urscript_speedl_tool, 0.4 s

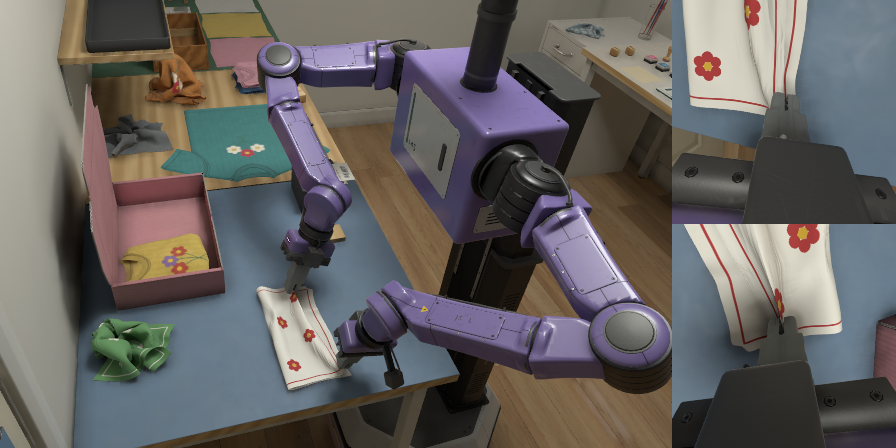R -30 870 822, -31 92 -26, -89 -37 -27, 3. L 79 866 638, -30 93 21, 93 23 28, 1. Base. Camera 896, 5 64 76, 100 -7 0

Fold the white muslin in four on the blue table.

speedl(in_tool([0.000, -0.005, 0.003, -0.01, -0.01, -0.01]), a=5) # right
rq_move(243) # right
speedl(in_tool([-0.001, 0.008, 0.008, 0.00, 0.01, 0.00]), a=5) # left
rq_move(243) # left
set_base([0.000, 0.000, 0.000])
